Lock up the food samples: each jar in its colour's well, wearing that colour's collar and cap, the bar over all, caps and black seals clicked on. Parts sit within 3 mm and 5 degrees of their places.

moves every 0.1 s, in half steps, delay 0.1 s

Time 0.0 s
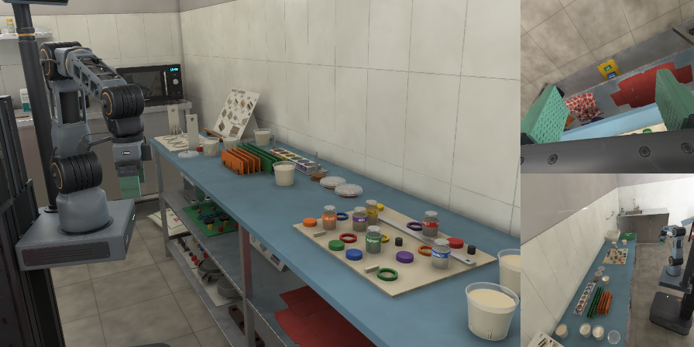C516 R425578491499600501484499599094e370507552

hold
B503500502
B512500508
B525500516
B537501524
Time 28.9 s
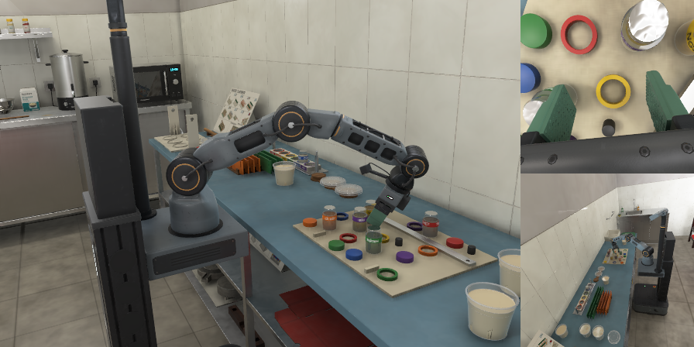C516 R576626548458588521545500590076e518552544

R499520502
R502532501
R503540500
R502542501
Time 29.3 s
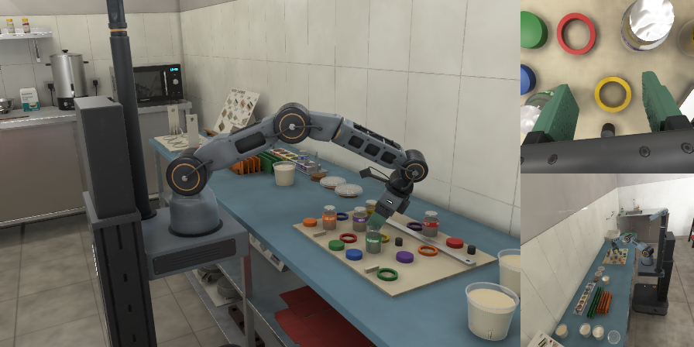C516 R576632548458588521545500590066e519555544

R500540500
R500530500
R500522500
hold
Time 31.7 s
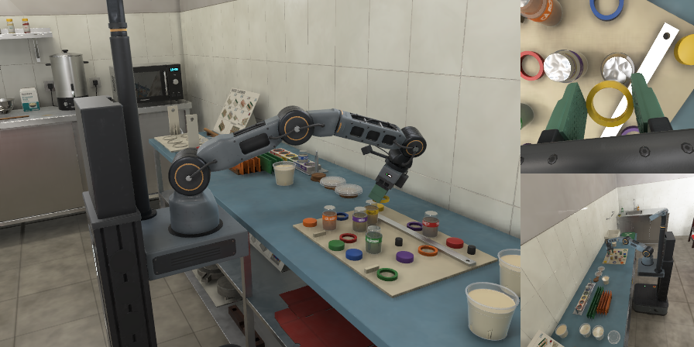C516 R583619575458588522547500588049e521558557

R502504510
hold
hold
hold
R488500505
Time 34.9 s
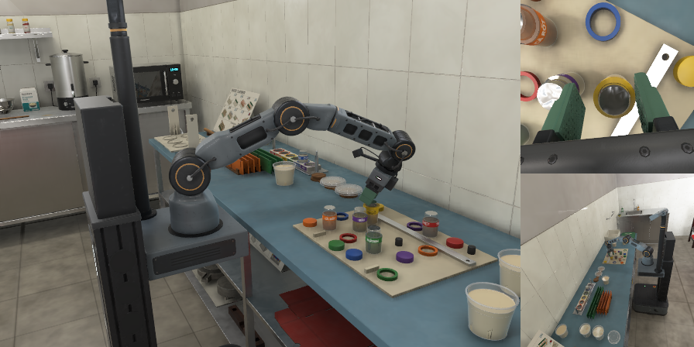C516 R576621577459588523548500588055e517549557

R490480417500506500500
R489488403500506500500
R490492399500506500500
R490498399499506502500
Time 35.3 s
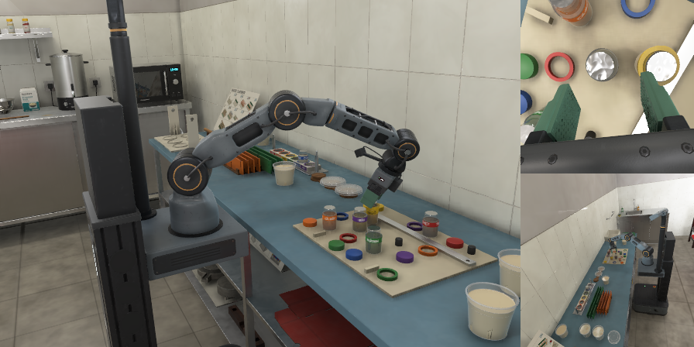C516 R574617554460588525552499585066e514545548

R490500399497506500500
R489506400500506500500
R490510399500506500500
R490514399500506500500
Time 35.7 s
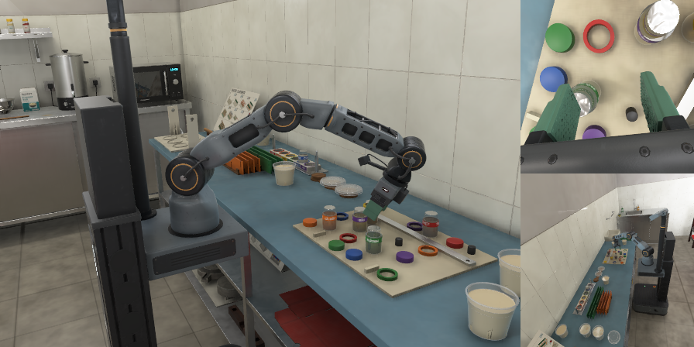C516 R572619533461588527556500583066e513545538

R489518400500506500500
R487522402497506500500
R490526404497506500500
R491530407500506500500
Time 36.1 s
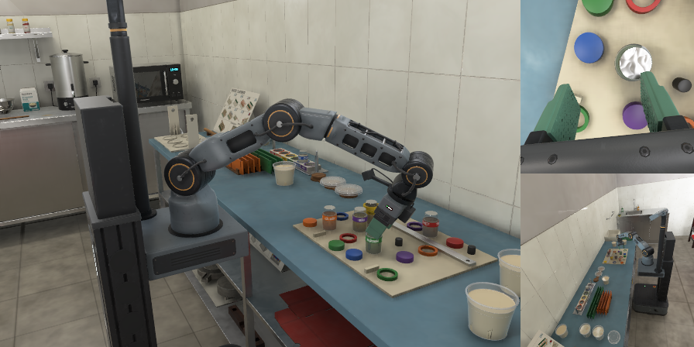C516 R570623515462588528559500581066e513550527

R493532414500506500500
R494534431
R495532451498502499500
R497526473
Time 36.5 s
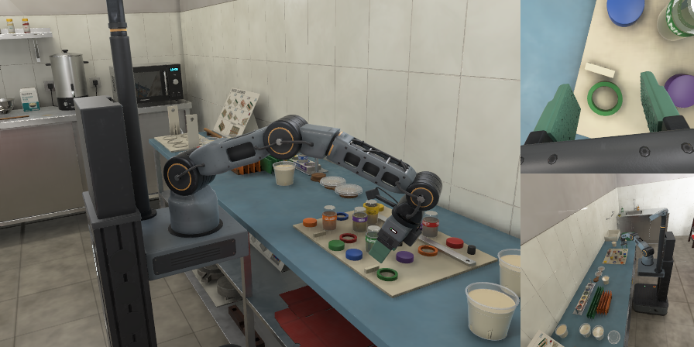C516 R569630500463588529562500579066e514558519

R498516490
R500508500
R500502500
hold
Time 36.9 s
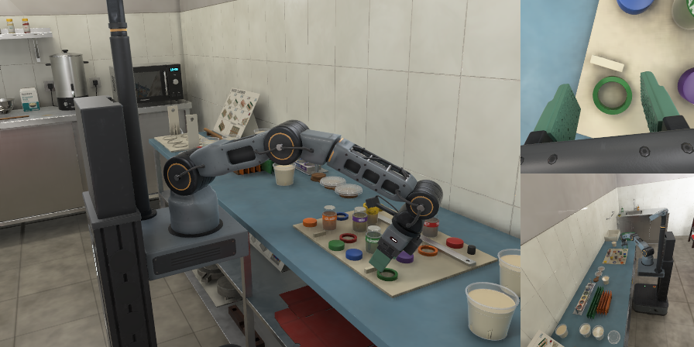C516 R568632498464589529562500579066e514560518

R500500500
R500504500
R500510500
R502518501500502500500
R502528501
R502530501
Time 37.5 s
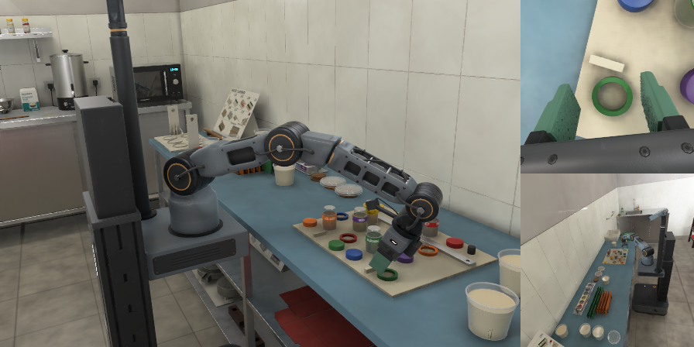C516 R569635498464589529562500578066e515562518

R502524501
R502514501
hold
hold
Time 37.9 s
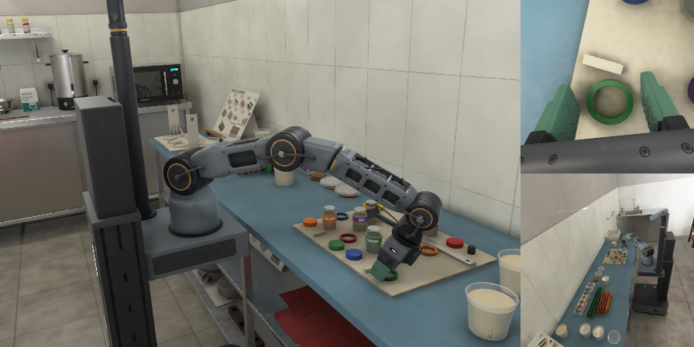C516 R569639499464589529562500578066e516564518

R500500500500500500460
R500500500500500500460
R498500499500500500460
hold
R500500500
R500500500500500500460
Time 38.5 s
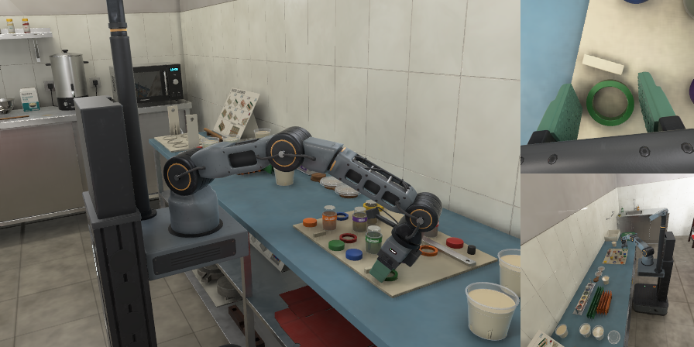C516 R569640498464589529562500578048e516564518

R500500500500500500460
R500500500500500500490
R500500500500500500490
R500492500500500500490
R500480503
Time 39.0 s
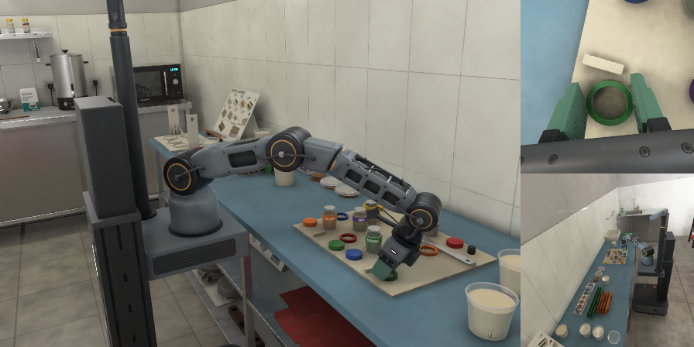C516 R569639498464589529562500578047e515563518

R501460514
R505442531
R509436550
R512438566502502501500
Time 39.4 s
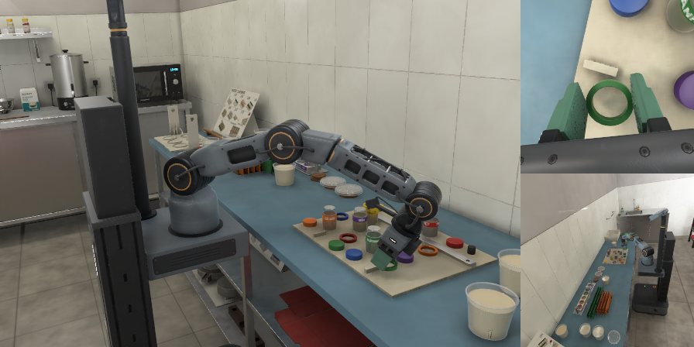C516 R569630503464589529563500578047e514555522

R514448576
R514458578
R511474573500502500500
R510486562
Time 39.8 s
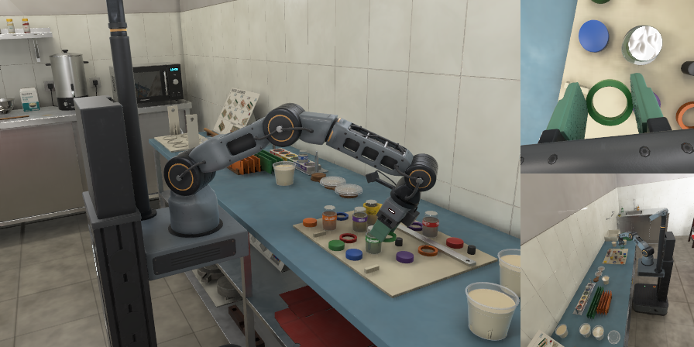C516 R572620519464588530563500577047e513548530

R509496542
R506502524502502501500
R501504511
R500502503
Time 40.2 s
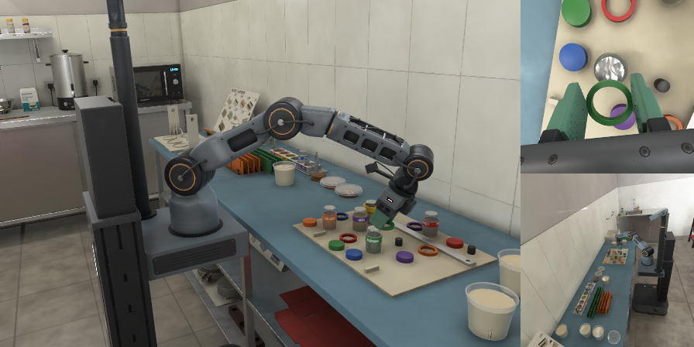C516 R574619527464588530564500577047e514547532

hold
hold
R489502509
R479504519
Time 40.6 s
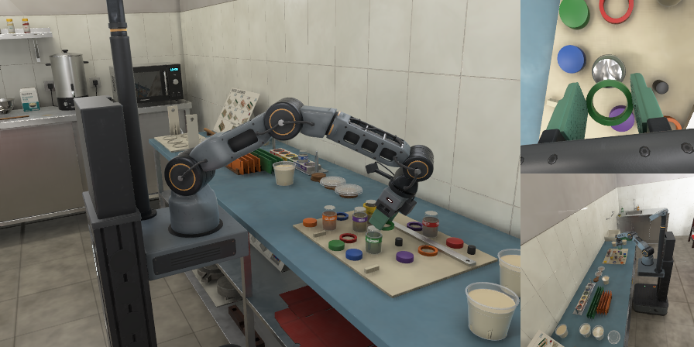C516 R572620528464588531565500576047e513547533

R473508525
R476514522
R485522514
R495528506
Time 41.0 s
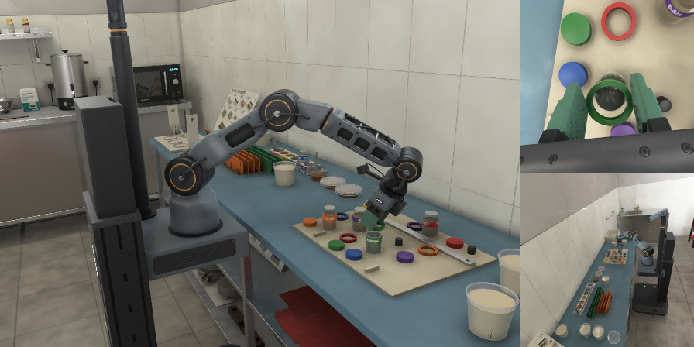C516 R568623532464588530564500576047e511542535

R500528500
R500524500
R500514500
hold
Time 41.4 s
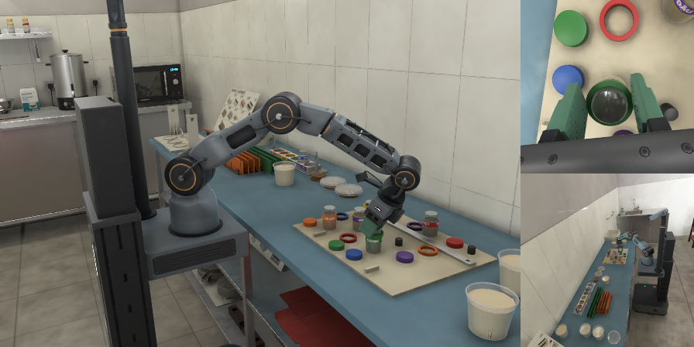C516 R568627532464588530564500576047e512544534

hold
R500500500
hold
hold
hold
R500500500500500500510
R500500500500500500507
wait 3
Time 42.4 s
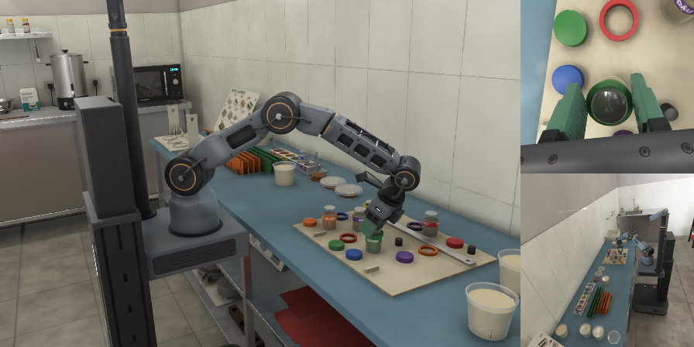C516 R568627532464588530564500576054e512544534

hold
R500496500
R500484500
R499472504500504500500
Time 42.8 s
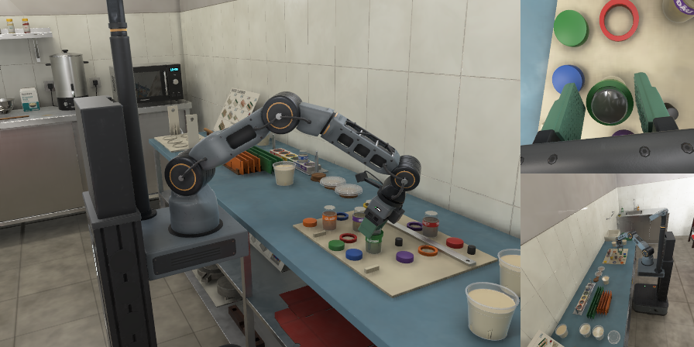C516 R568626532464588530564500576054e512543535

R494464513500512500500
R487468521500522500512
R484482528500532500500
R482498532500538500500
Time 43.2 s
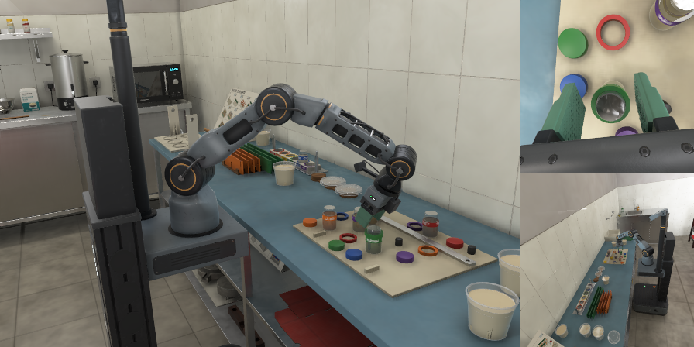C516 R566620536469588535575500566057e507537536

R481506534500538500500
R480510533500538500500
R481514534501538498500
R482518532501538498500
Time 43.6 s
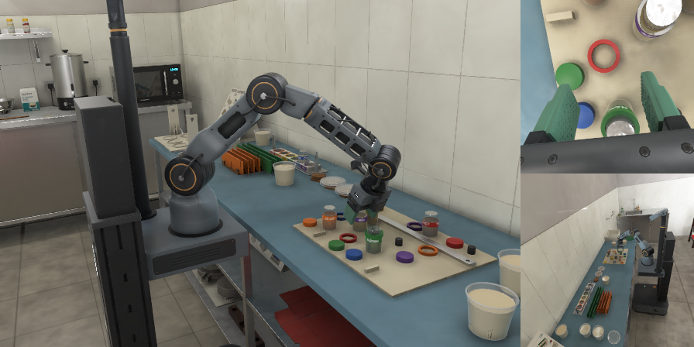C516 R561622544482588543592500539066e502530538

R482522532500538500500
R482526532502538501500
R484532531502536501500
R486534525500530500500
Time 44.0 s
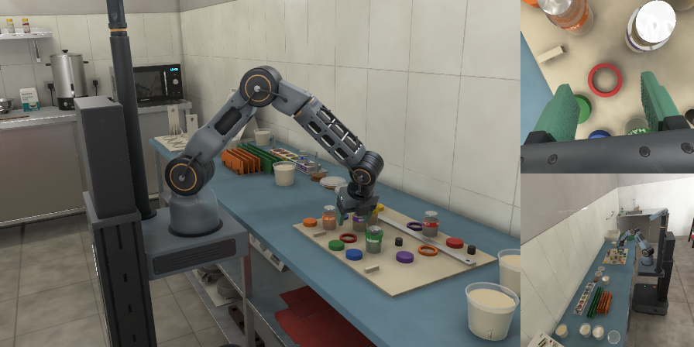C516 R557629550494588547599500512066e499527540

R490530515500520500500
R495520506
R499510502500502500500
hold
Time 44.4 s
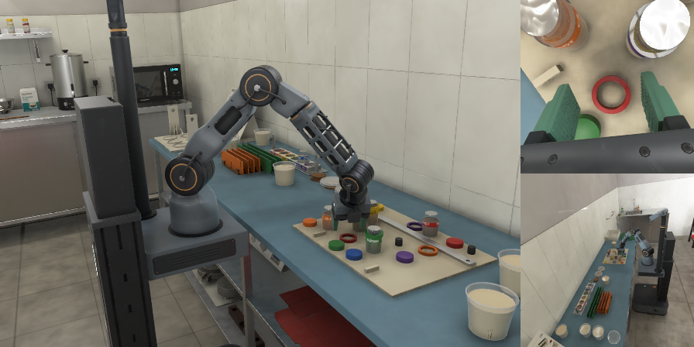C516 R556632552497588547600500506066e499527540

hold
hold
R500508500
R500516500
R500526500
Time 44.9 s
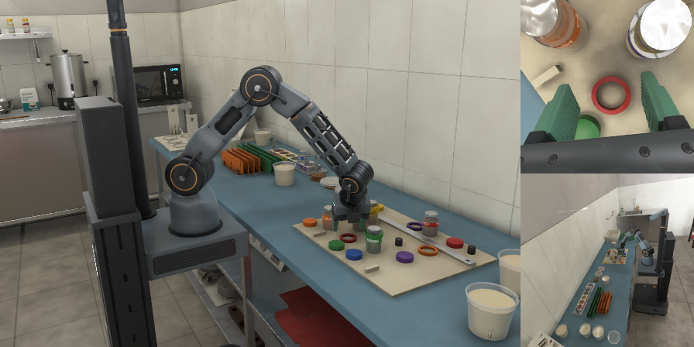C516 R556634552497588547600500506066e500528540

R500530500
R500526500
R502516501
R500508500
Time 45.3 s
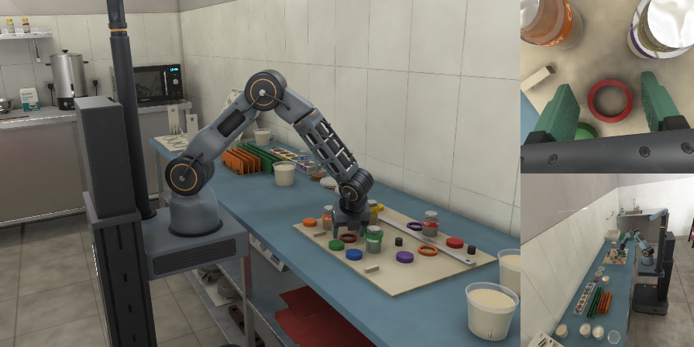C516 R556639552497588547600500506066e503531539

hold
hold
R500500500501500498460
R500500500501500498460
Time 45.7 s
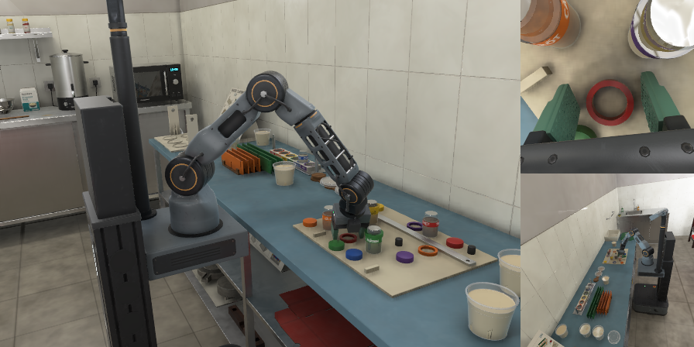C516 R556639552497588547600500506066e503531539

R500500500500500500460
hold
R500500500500500500460
R500500500500500500460
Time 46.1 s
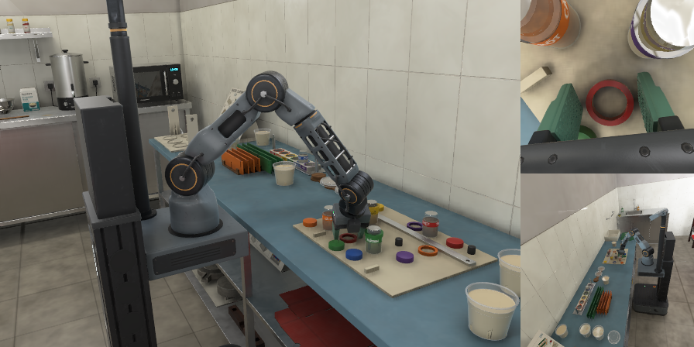C516 R556639552497588547600500506048e503531539

R500500500500500500460
R500500500500500500490
R500498500500500500490
R500486500500500500490
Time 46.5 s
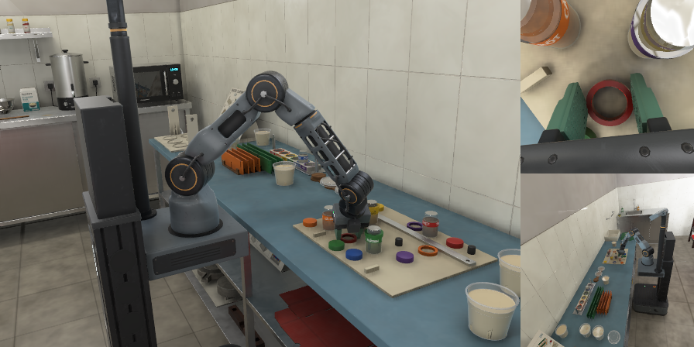C516 R556639552497588547600500506047e503531539

R504472501500502500500
R523454498500508500500
R545442497500516500500
R572442496500526500500
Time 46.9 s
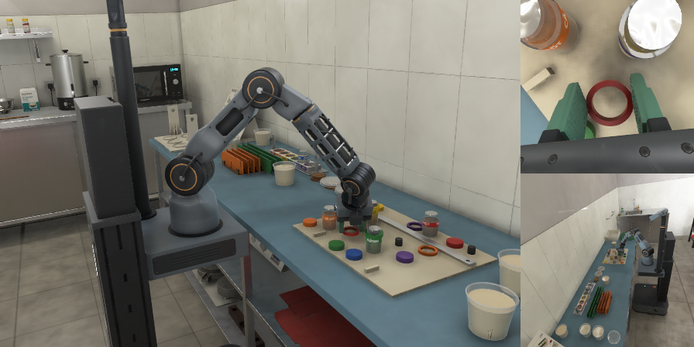C516 R561630552500588547600500500047e500528540

R588452497500532500500
R597464495500536500500
R599468493501536498500
R599474493501536498500
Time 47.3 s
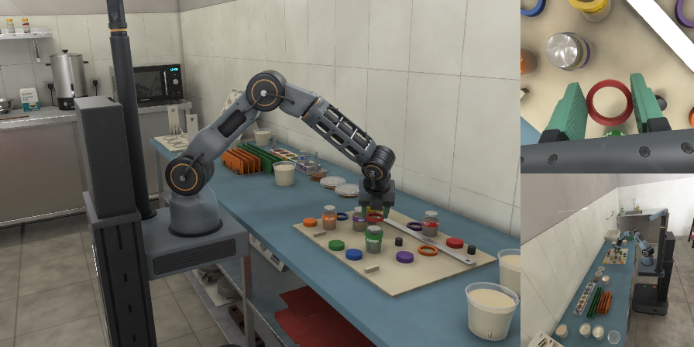C516 R581622551511588545597500475047e504532540

R599480493501536498500
R599486493501538498500
R596490493500536497500
R583496493498532499500
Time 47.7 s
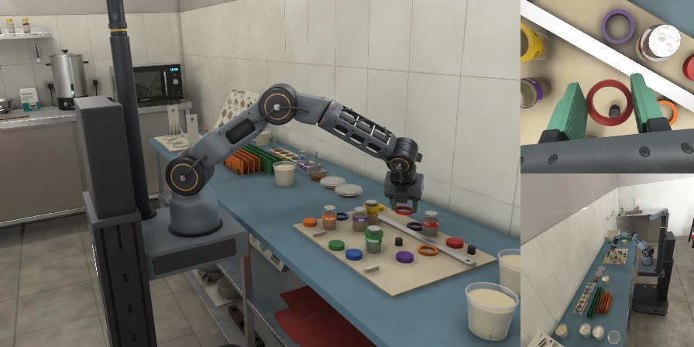C516 R602618549523588541587500451047e512542540

R569500494500526500500
R549504495501518498500
R530506496500510497500
R511504499
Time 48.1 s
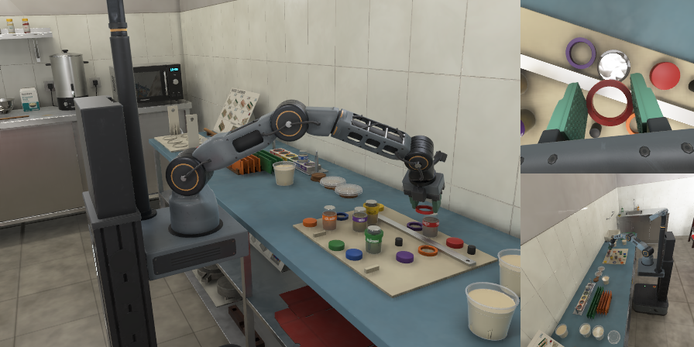C516 R613619548529588537579500439047e517551541

R503502500500502500500
hold
hold
R508500507
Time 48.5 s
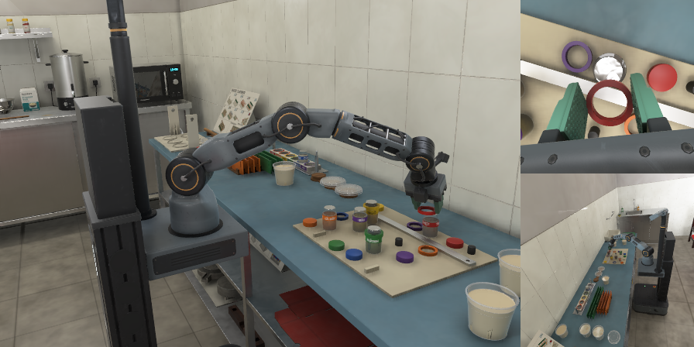C516 R613619548529588537579500438047e518552541

R515502516
R523508525
R525510529
R519514521
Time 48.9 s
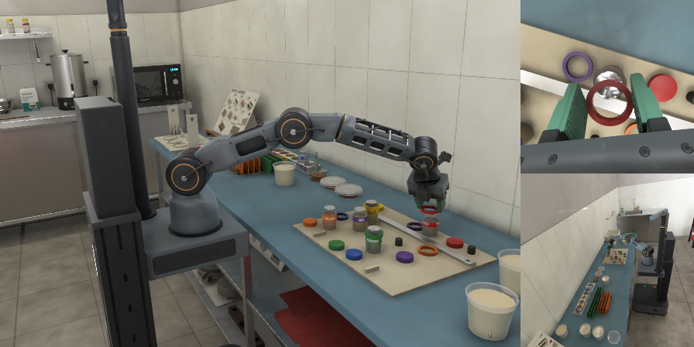C516 R617620553529588537579500438047e521558543

R509520511
R503524503
R502526501
R500522500
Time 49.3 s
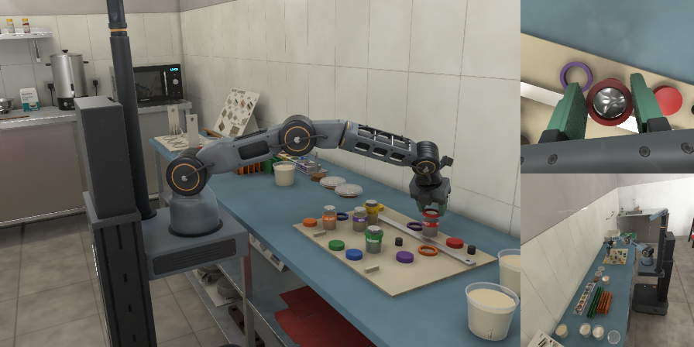C516 R619625554529588537579500438047e522562543

R501518498
hold
R500502500
hold
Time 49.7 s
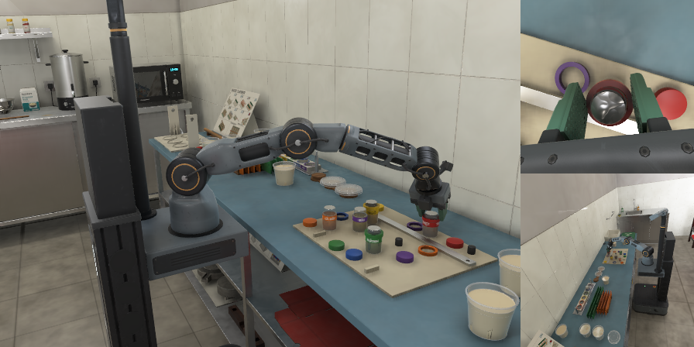C516 R619627554529588537579500438047e522563543

hold
R500500500500500500510
R500500500500500500507
hold
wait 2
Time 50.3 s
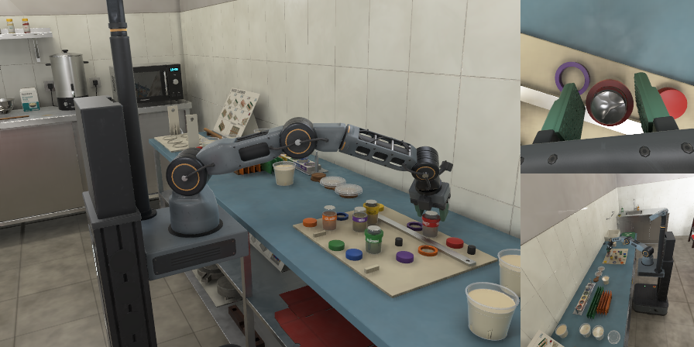C516 R619627554529588537579500438054e522563543

hold
R500494500
R500480500
R497468492500504500500
R491462479500510500500
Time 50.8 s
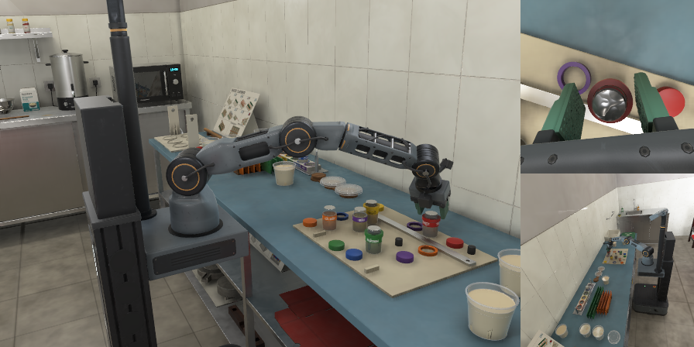C516 R619624554529588537578500438054e521560543

R483472459500518500500
R476490437500528500500
R470512421500536500500
R470528416500538500500
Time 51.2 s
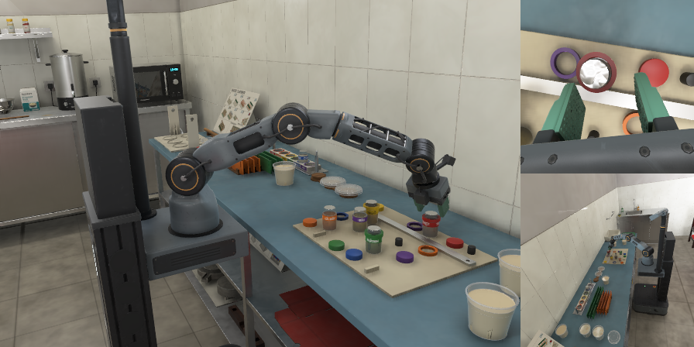C516 R614621541536588530565500424054e517550539

R471538424500534500512
R476542437500528500500
R483540456500520500500
R493532478500510500500
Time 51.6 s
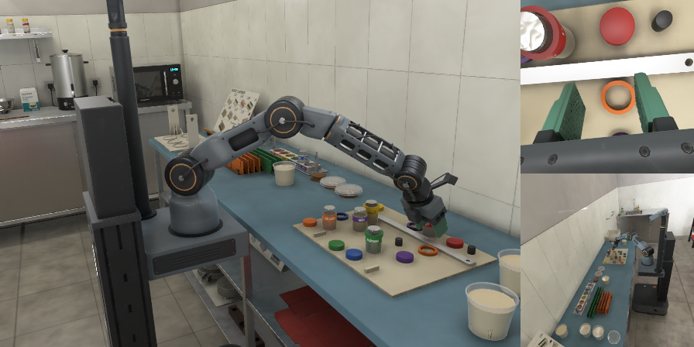C516 R609630528542588523548500412054e514547534

R497520492
hold
hold
hold
hold
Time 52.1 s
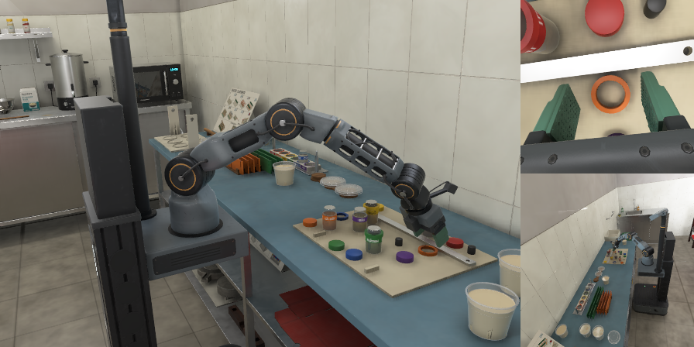C516 R608632527542588522546500411066e514548534

hold
R502508501
R502518501499500502500
R502528501
R503530503
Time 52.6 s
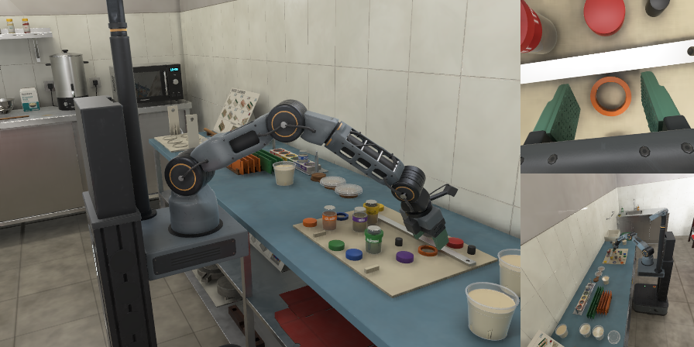C516 R609635527541588521546500411066e516550534

R502526501
R502516501
R500508500
hold
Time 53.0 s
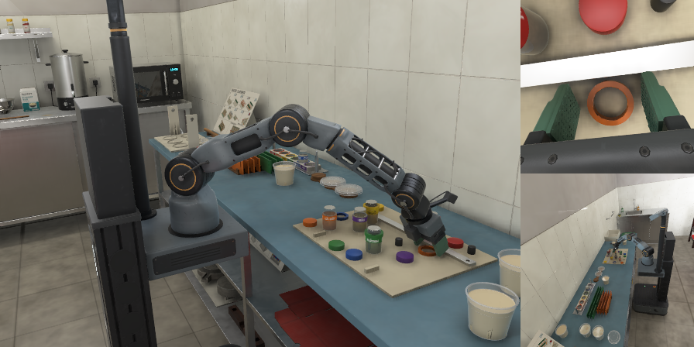C516 R609640527542588521546500411066e517552534

hold
R500500500500500500460
R500500500500500500460
R500500500500500500460
R500500500500500500460
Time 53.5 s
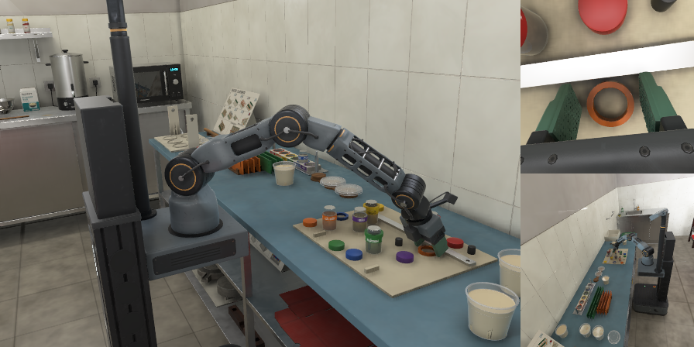C516 R609640527542588521546500411054e517552534

R500500500500500500460
R500500500500500500490
R500498500500500500490
R500488500500500500490
R496474502
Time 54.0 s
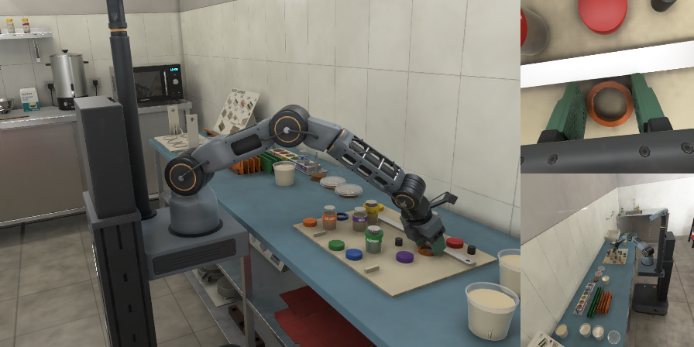C516 R609639527541588521546500411049e517552534

R480460511500498500500
R461450524500496500500
R439450537500492500500
R427454545500490500500
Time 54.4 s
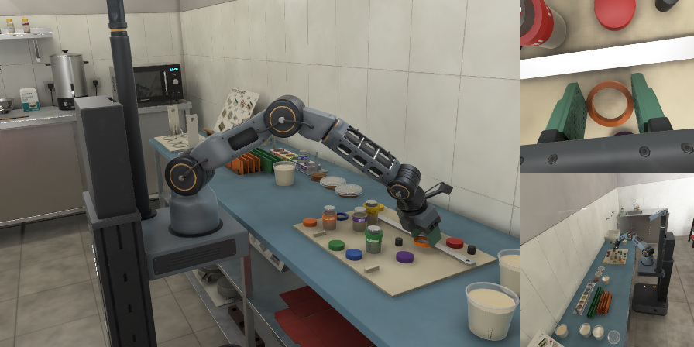C516 R603630530542588522548499412049e510540536

R420460550502490501500
R419464551502490501500
R416470551500488503500
R414474553500488503500
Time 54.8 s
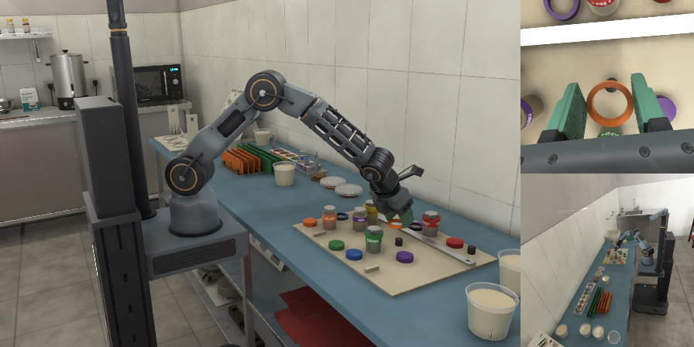C516 R586622541540588525554499416049e498525541

R414480553500488500500
R413484552500488500500
R412490553502488501500
R413496554502488501500
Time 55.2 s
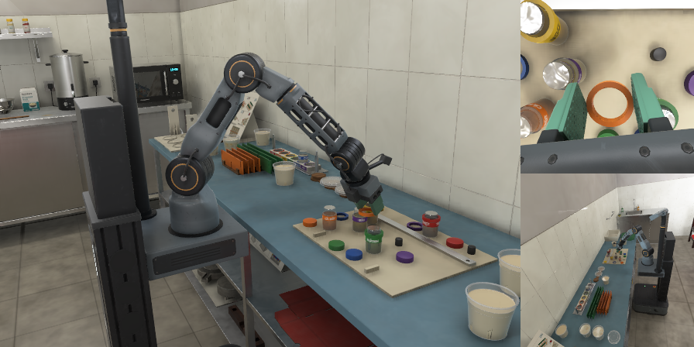C516 R568618551538588528561499421049e484516546

R414502553500490500500
R417504550499490502500
R428506543500490503500
R443508535502492501500
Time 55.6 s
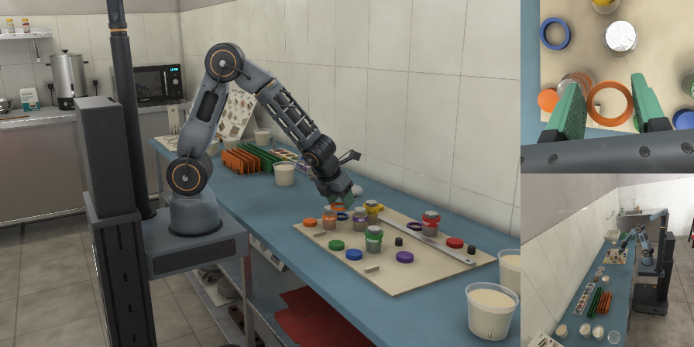C516 R550618562535588531567499426049e473511549

R463508524
R478506513500496500500
R490504505
hold
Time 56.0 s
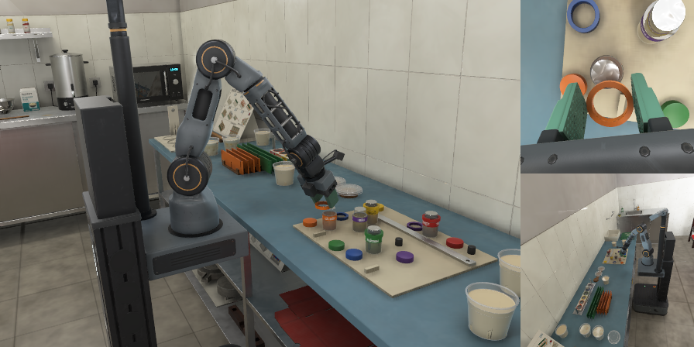C516 R543619566534588532570499428049e471510550

hold
hold
R508502507
R517502514
